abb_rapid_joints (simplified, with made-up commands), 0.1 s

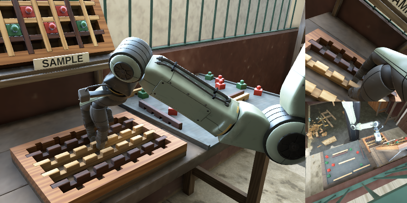R joints -75 8 112 -25 -91 38, 279 477 42, -1 1 -100, 87 50 0, 3, tips 19 40 149, 21 71 151, 8 54 76, -13 52 68. Torso joints 578. Base. Camera -332 433 393, 92 -14 -37, -15 -99 3
MoveAbsJ [-75.3,8.1,111.7,-24.7,-91.4,38.5], v10, fine, tool0;
g_MoveTo 3.1;
Set_thumb [19.4,40.4,148.6];
Set_index [21.4,71.3,150.9];
Set_middle [8.3,53.9,75.5];
Set_ring [-13.3,52.1,67.6];
Set_torso [578.3];
Set_base [0.0,0.0,0.0];

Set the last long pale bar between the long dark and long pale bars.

MoveAbsJ [-75.3,8.2,112.0,-24.8,-91.8,38.3], v20, fine, tool0;
g_MoveTo 3.7;
Set_thumb [19.4,39.4,148.1];
Set_index [21.0,73.0,151.0];
Set_middle [8.2,53.9,76.0];
Set_ring [-13.3,52.2,67.7];
